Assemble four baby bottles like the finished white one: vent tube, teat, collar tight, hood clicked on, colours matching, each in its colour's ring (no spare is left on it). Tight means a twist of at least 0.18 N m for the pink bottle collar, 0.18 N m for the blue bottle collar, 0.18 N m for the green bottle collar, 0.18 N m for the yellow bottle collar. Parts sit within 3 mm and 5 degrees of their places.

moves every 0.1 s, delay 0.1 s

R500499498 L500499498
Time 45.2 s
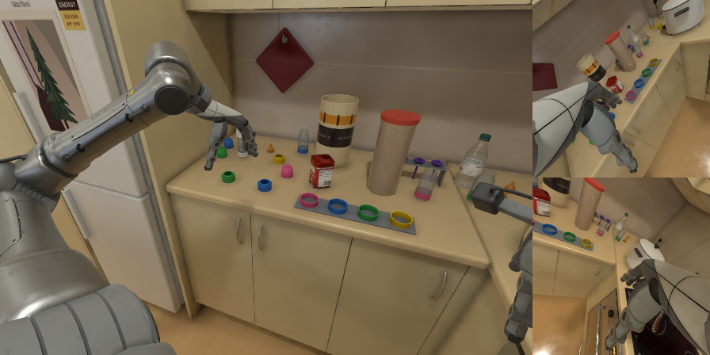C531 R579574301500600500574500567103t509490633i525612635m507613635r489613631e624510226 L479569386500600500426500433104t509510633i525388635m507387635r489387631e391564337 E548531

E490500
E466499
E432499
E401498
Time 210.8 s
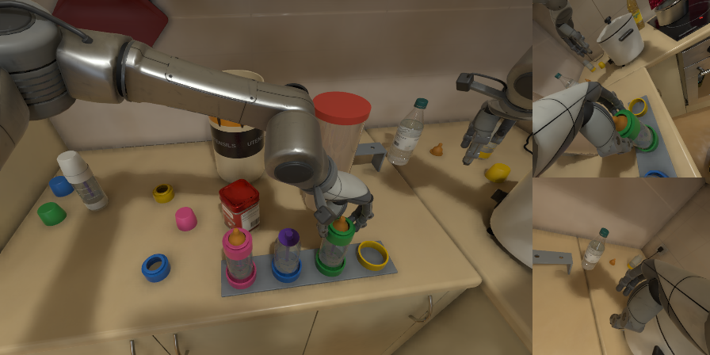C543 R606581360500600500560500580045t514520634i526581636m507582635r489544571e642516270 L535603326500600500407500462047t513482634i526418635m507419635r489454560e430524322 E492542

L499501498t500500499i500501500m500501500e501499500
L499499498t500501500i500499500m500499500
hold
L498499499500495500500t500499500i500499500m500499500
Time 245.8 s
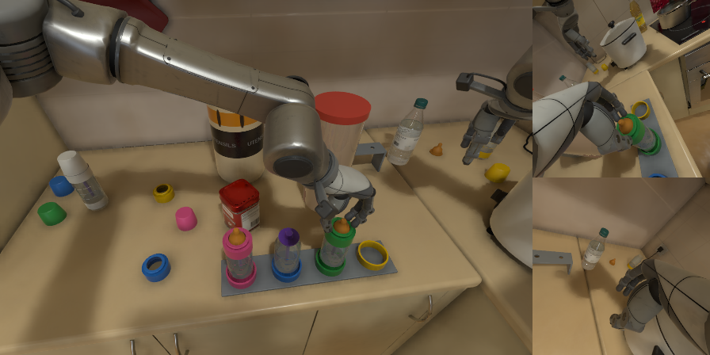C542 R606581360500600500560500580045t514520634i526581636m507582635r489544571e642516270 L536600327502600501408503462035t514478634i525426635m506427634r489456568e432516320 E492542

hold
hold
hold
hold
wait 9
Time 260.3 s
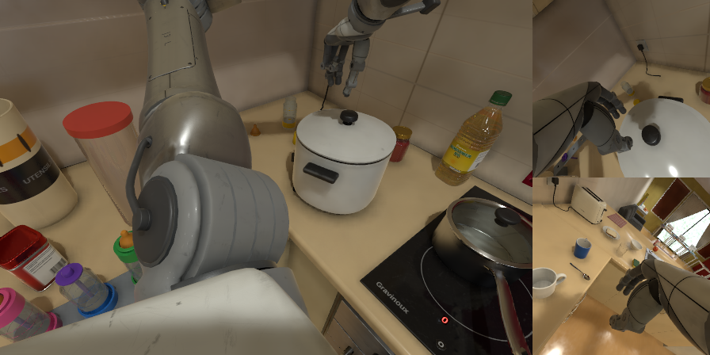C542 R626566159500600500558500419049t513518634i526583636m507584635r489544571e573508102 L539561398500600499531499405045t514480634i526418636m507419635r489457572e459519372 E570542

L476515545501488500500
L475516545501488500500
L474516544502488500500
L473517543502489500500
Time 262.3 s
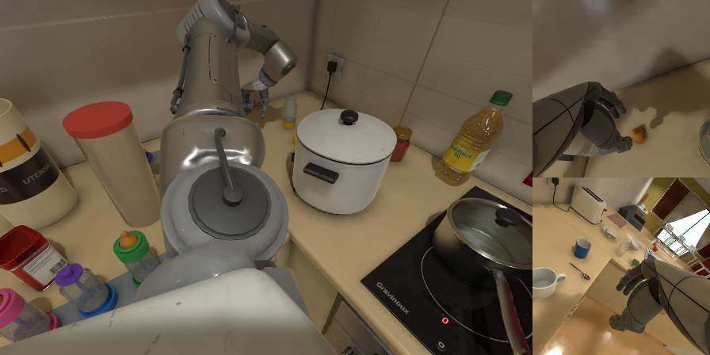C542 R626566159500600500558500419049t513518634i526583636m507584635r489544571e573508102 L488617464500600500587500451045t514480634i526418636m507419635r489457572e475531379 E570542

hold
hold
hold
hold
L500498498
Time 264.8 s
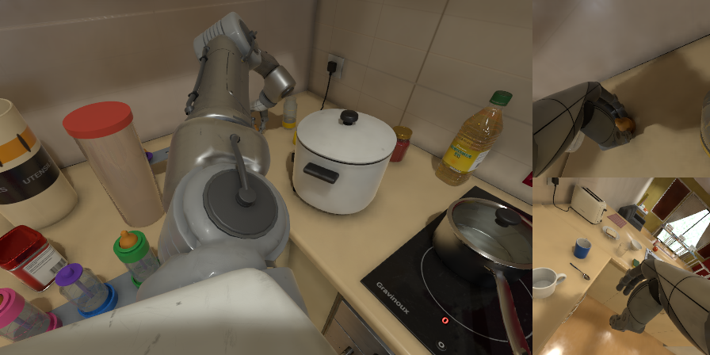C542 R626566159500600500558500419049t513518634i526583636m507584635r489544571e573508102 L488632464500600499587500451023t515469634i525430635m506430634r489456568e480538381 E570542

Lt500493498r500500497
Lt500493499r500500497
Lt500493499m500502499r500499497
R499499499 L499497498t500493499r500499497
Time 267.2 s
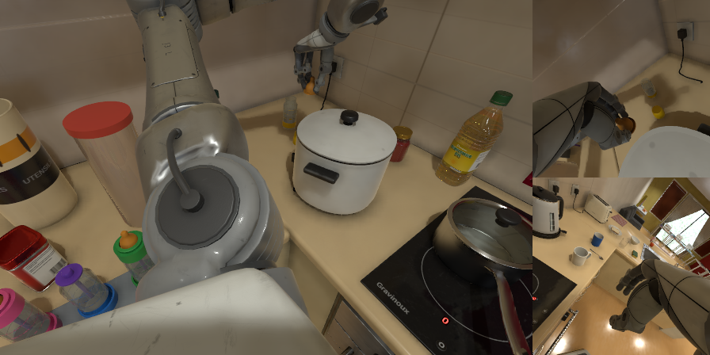C543 R586551208500600500558500419049t513518634i526583636m507584635r489544571e583473150 L531566409500600501553501415020t516468634i526431636m507431635r489454562e459520372 E570542

L522477455499508500500t499495499i500503499m500502500
L521479457499507500500t499497499i500502499m500501500r500500501
L516483465498505500500t499498499r500501502e517487500
L512488473498504500500t499498500i499501500m499500500r500501504e513485498
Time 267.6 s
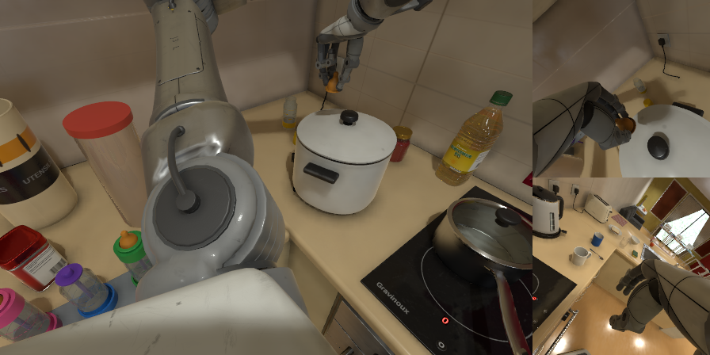C542 R586551208500600500558500419049t513518634i526583636m507584635r489544571e583473150 L539558393500600501545500410022t515469634i526431635m507431635r489454562e465516373 E570542

L509489477499504500500t499498500r500501504e511486497
L509489477500503501500t499497500e512485497
L513486468500504500500t499497499m501500500e517480495
L518482457499506500500t499498500r500501501e521473492
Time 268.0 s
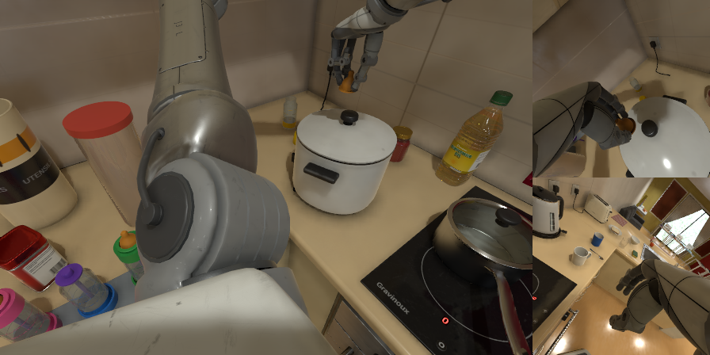C543 R586551208500600500558500419049t513518634i526583636m507584635r489544571e583473150 L545553381500600501539500408023t515469634i525430636m506431635r489455566e470509371 E570542

L520480452499507500500r500501502e525471490
L519481451500507500500t500499500
L518483451500506500500
L518484451499506500500r500500501
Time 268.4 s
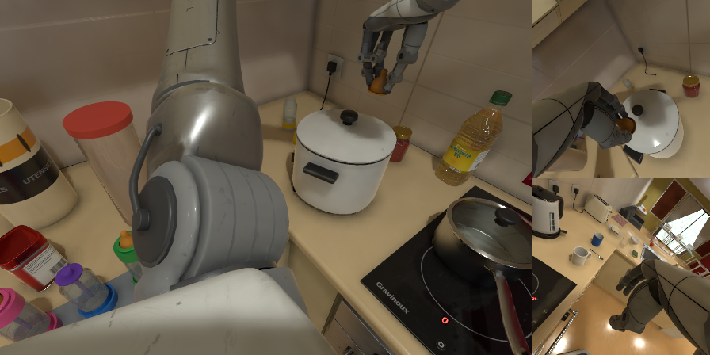C542 R586551208500600500558500419049t513518634i526583636m507584635r489544571e583473150 L553545361500600501530501405023t515470635i525431636m507430636r489456568e481497367 E570542

L518485450499506500500i500501500r500500501e529469481
L517486449499506500500e528466475
L517486448499506500500r500500501e528470475
L516487448499506500500e530475475
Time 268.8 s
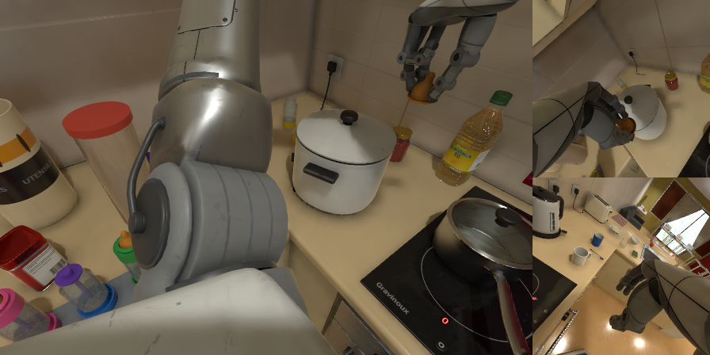C542 R586551208500600500558500419049t513518634i526583636m507584635r489544571e583473150 L561539340500600501522501402024t515470635i526430636m507430636r489456569e493483357 E570542

L516489448499506500500e531477475
L515491450499505500500e531480474
L512494454498505500500e527484476
L509498460498504500500e523488479
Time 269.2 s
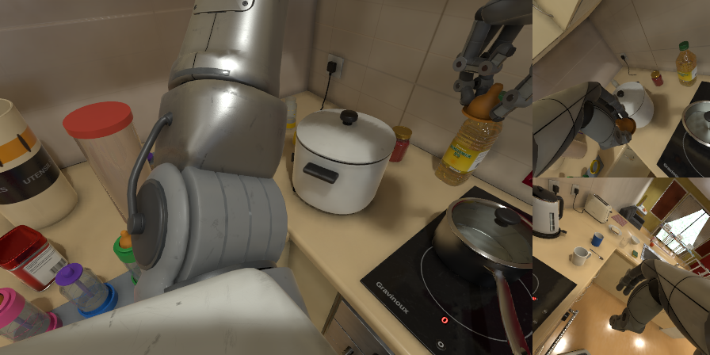C542 R586551208500600500558500419049t513518634i526583636m507584635r489544571e583473150 L567535319500600501514501401024t515470635i526430636m507430636r489456569e505474346 E570542

L506500470499503500500e518492484
L504501480499503500500e513496489
L502502488
L500503493499501500500
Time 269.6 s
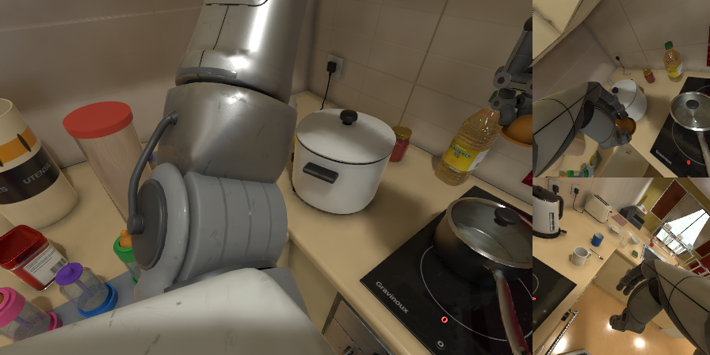C542 R586551208500600500558500419049t513518634i526583636m507584635r489544571e583473150 L570536309500600501510501401024t515470635i526430636m507430636r489456569e511471340 E570542

hold
hold
hold
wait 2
R499500498 L498500500
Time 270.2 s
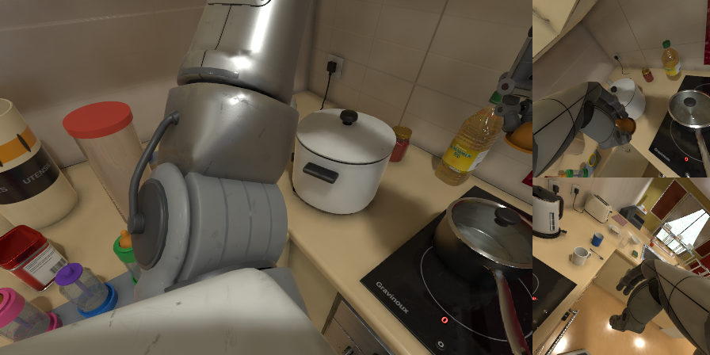C542 R586551208500600500558500419049t513518634i526583636m507584635r489544571e583473150 L570536308500600500510500400024t515470635i526430636m507430636r489456569e511471340 E570542

hold
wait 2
B500500501
B500500505
B500500510
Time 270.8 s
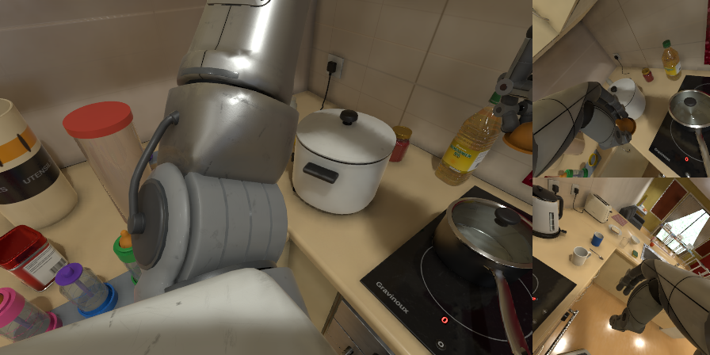C542 R586551208500600500558500419049t513518634i526583636m507584635r489544571e583473150 L570536308500600500510500400024t515470635i526430636m507430636r489456569e511471340 E570542

B500500516
B500500522
B500500527
B500500532
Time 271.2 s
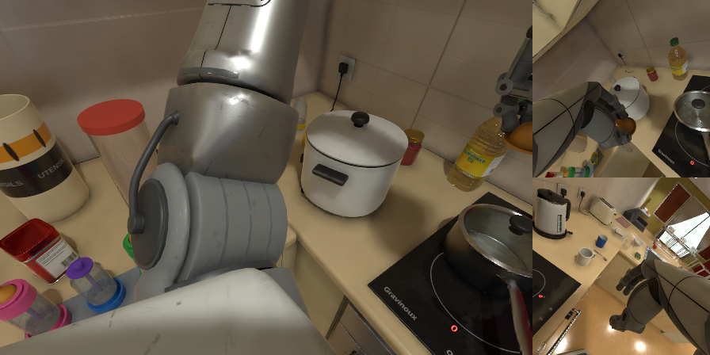C542 R586551208500600500558500419049t513518634i526583636m507584635r489544571e584473151 L570536308500600500510500400024t515470635i526430636m507430636r489456569e510471341 E570542

B500500537
B500501542
B499501547
B499500552
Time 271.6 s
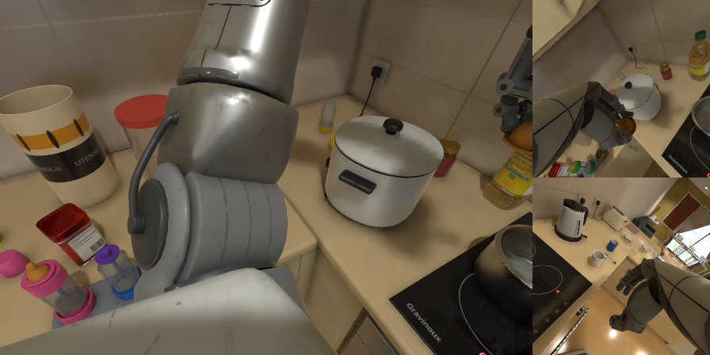C542 R586551208500600500558500419049t513518634i526583636m507584635r489544571e584473152 L570536308500600500510500400024t515470635i526430636m507430636r489456569e509471341 E570542

B500500556
B500501560
B500501564
B500500567
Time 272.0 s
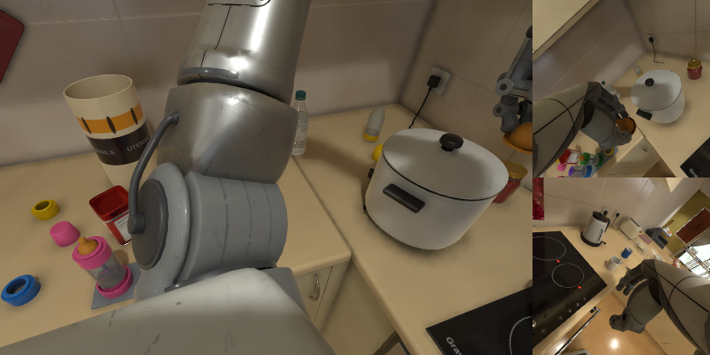C542 R586551208500600500558500419049t513518634i526583636m507584635r489544571e585473153 L570536308500600500510500400024t515470635i526430636m507430636r489456569e508471341 E570542

B499500570
B499500573
B500501576
B500501579
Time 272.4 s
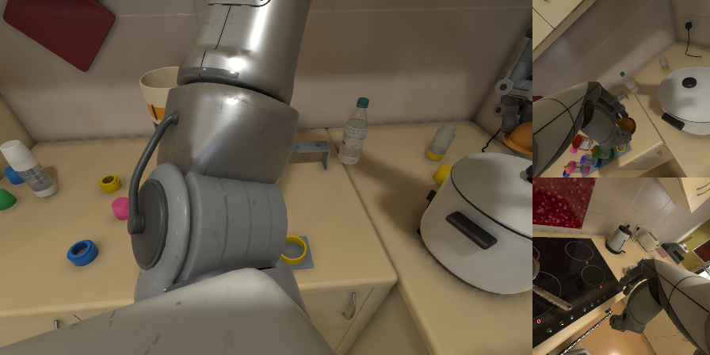C542 R586551208500600500558500419049t513518634i526583636m507584635r489544571e585473153 L570536308500600500510500400024t515470635i526430636m507430636r489456569e508471341 E570542

B499500581
B499500582
B500501583
B500501584
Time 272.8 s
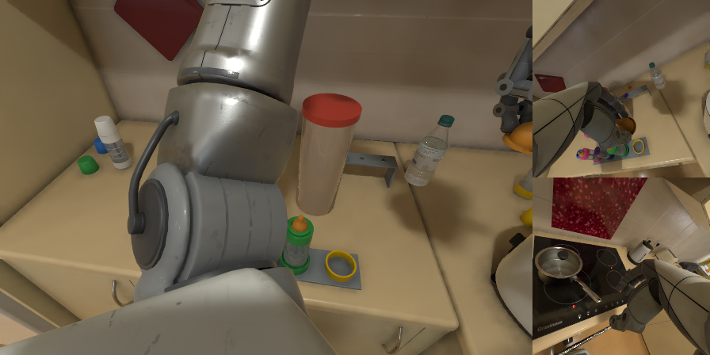C542 R586551208500600500558500419049t513518634i526583636m507584635r489544571e585473153 L570536308500600500510500400024t515470635i526430636m507430636r489456569e507471341 E570542

B500500585
B499500585
B499501585
B500501584
